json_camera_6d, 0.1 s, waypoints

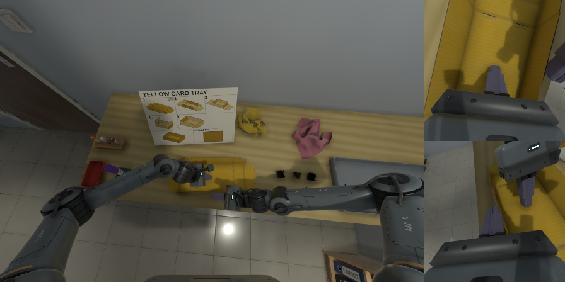R 13 246 750, -78 12 61, 14 -92 36, 0. L -17 179 820, 47 28 84, 7 93 -35, 0. Base. Head 0 69. Camera 1628, 0 -36 -93
{"right": {"position": [0.013, 0.246, 0.750], "rotation": [-0.610, -0.366, -0.703, 0.138, -0.923, 0.360], "gripper": 0.000}, "left": {"position": [-0.017, 0.179, 0.820], "rotation": [0.880, -0.223, -0.420, 0.070, 0.934, -0.350], "gripper": 0.000}, "base": [0.000, 0.000, 0.000], "head": [-0.001, 1.200]}

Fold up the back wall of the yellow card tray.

{"right": {"position": [0.013, 0.221, 0.763], "rotation": [-0.609, -0.366, -0.704, 0.142, -0.923, 0.357], "gripper": 0.005}, "left": {"position": [-0.016, 0.183, 0.824], "rotation": [0.876, -0.239, -0.418, 0.081, 0.929, -0.361], "gripper": 0.000}, "base": [0.000, 0.000, 0.001], "head": [0.004, 1.200]}
